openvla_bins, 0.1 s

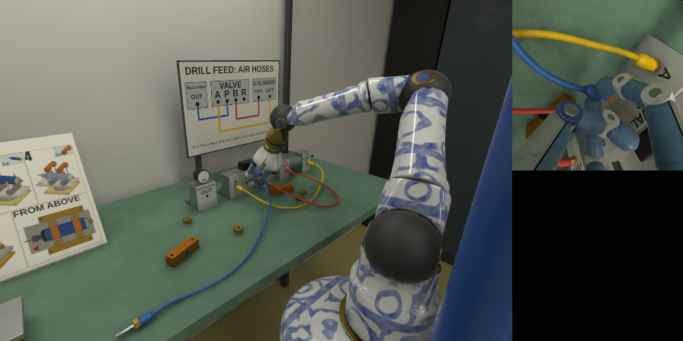R 9 46 896, -26 75 61, -59 -63 51, 18, tips 0 28 101, 12 0 142, -11 1 142. Base. Camera 1277, -1 -93 -36

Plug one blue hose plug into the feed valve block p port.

127 130 130 128 128 128 26 128 128 128 128 128 128 128 128 128 128 128 128
